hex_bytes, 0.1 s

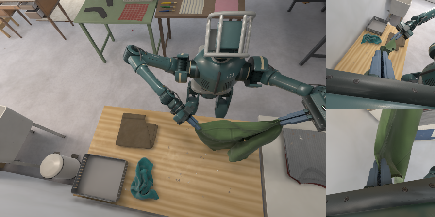R 86 775 267, 69 39 -61, 54 29 79, 3. L 352 569 205, -86 50 -9, -7 5 100, 3. Base. Camera 2035, -10 90 43, 99 11 0

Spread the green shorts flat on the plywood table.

7E37B97C37F28857B9FFB7AB7E980D8247E37F5FFF800800800
